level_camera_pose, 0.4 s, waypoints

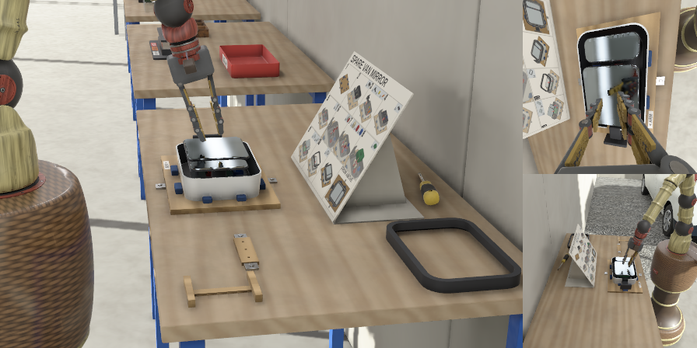R -113 532 1816, 26 97 4, -95 26 -15, 30. Base. Camera 658, 0 33 94, 100 -1 0
R472633704526597504405526485030 B500500500

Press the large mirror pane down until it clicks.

R475638705502600501401502484029
